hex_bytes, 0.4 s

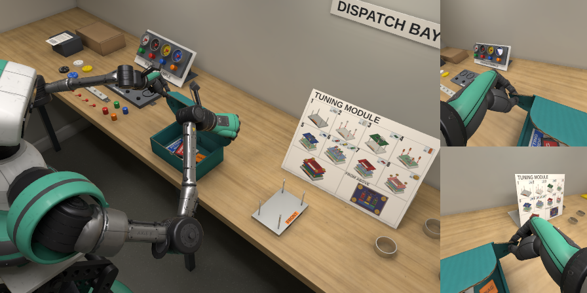R 22 825 971, 4 87 50, 99 -8 7, 0, tips 13 38 124, 17 50 125, 7 43 68, -10 40 60, -21 40 54. L -194 826 1170, 49 87 7, 1 8 -100, 0, tips 14 -41 123, 17 -54 125, 6 -44 69, -10 -40 62, -21 -39 56. Base. Camera 1886, 0 68 73, 100 0 0

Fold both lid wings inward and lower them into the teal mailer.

7B17267C972E7E1967FFF80F8047F98008008008008007EE80180D7F47FC7FF7F37B08DA7C58CF7E669AFFB80D7FF8068008008008007FF7D98027FD7DD7F97F97EC800800800
